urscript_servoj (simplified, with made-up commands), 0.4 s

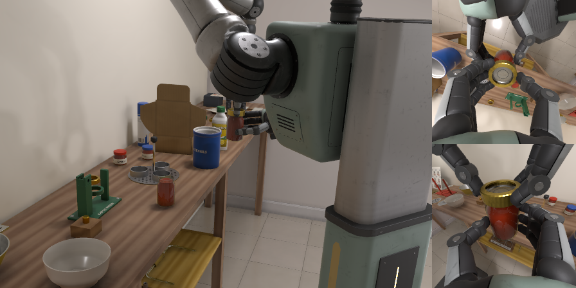R joints 27 58 -52 127 -19 4 144, 454 -6 224, 30 93 -20, 95 -31 1, 47, tips 0 -33 144, 23 32 147, 0 32 147, -23 32 147. L joints 127 11 -110 108 -67 29 158, 454 2 286, 2 1 -100, -87 49 -1, 46, tips 0 30 144, 23 -25 146, 0 -33 146, -23 -24 146. Torso joints 689. Base. Camera -691 735 590, 83 -48 -29, -49 -87 4
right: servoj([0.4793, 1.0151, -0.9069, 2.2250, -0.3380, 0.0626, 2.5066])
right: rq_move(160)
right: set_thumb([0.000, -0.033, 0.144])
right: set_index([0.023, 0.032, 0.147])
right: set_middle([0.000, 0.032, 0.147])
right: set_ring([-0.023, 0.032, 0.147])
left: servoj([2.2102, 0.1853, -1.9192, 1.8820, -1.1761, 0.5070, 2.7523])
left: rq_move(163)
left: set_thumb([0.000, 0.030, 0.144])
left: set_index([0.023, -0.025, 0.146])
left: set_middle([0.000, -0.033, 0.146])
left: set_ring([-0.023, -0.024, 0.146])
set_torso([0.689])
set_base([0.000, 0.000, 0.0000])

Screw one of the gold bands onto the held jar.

right: servoj([0.4814, 1.0166, -0.9049, 2.2271, -0.3381, 0.0633, 2.5119])
right: rq_move(190)
right: set_thumb([0.000, -0.001, 0.133])
right: set_index([0.023, 0.015, 0.143])
right: set_middle([0.000, 0.014, 0.142])
right: set_ring([-0.023, 0.014, 0.142])
left: servoj([2.2583, 0.1800, -1.9824, 1.8933, -1.0915, 0.5373, 2.1772])
left: rq_move(193)
left: set_thumb([0.000, 0.000, 0.133])
left: set_index([0.023, -0.012, 0.142])
left: set_middle([0.000, -0.007, 0.138])
left: set_ring([-0.023, -0.013, 0.143])
set_base([0.000, 0.000, 0.0001])
